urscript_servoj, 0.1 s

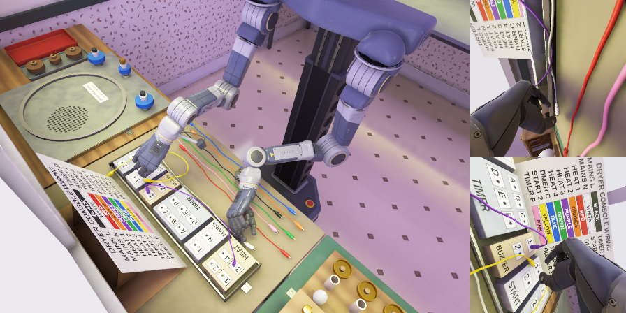R joints -5 36 -12 77 -11 -71 -18, 639 -144 103, 20 -44 -87, 90 44 -1, 11, tips 15 29 124, 15 66 126, 6 44 74, -10 40 66, -21 39 59. L joints -1 10 -27 85 -55 -69 8, 527 215 32, 17 80 -57, -98 19 -3, 11, tips 15 -29 125, 15 -65 126, 7 -44 75, -10 -40 66, -21 -39 59. Torso joints 575. Base. Camera 883 437 920, -47 -41 -78, -71 70 7
servoj([-0.0856, 0.6355, -0.2177, 1.3403, -0.1864, -1.2392, -0.3227]) # right
rq_move(227) # right
set_thumb([0.015, 0.029, 0.124]) # right
set_index([0.015, 0.066, 0.126]) # right
set_middle([0.006, 0.044, 0.074]) # right
set_ring([-0.010, 0.040, 0.066]) # right
set_little([-0.021, 0.039, 0.059]) # right
servoj([-0.0099, 0.1804, -0.4721, 1.4895, -0.9625, -1.1972, 0.1395]) # left
rq_move(227) # left
set_thumb([0.015, -0.029, 0.125]) # left
set_index([0.015, -0.065, 0.126]) # left
set_middle([0.007, -0.044, 0.075]) # left
set_ring([-0.010, -0.040, 0.066]) # left
set_little([-0.021, -0.039, 0.059]) # left
set_torso([0.575])
set_base([0.000, 0.000, 0.0000])

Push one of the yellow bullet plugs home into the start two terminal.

servoj([-0.0856, 0.5886, -0.2734, 1.3625, -0.2536, -1.1622, -0.3774]) # right
rq_move(226) # right
set_ring([-0.010, 0.041, 0.065]) # right
rq_move(226) # left
set_thumb([0.014, -0.028, 0.124]) # left
set_little([-0.021, -0.040, 0.059]) # left
set_base([0.000, 0.000, -0.0001])
